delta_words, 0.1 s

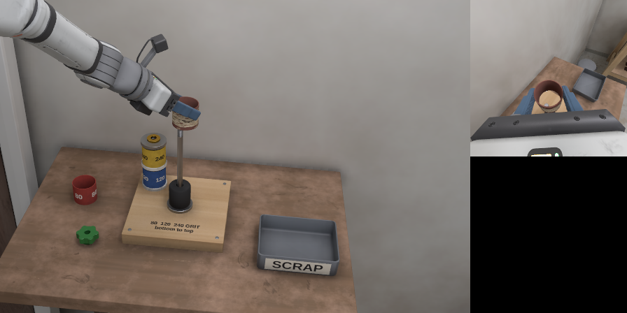R -64 618 1030, 65 61 45, 56 1 -83, 53. Camera 1695, 3 58 81, 100 -6 0

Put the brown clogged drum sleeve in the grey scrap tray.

R right 47 up 5 near 18 cw 5 close 4
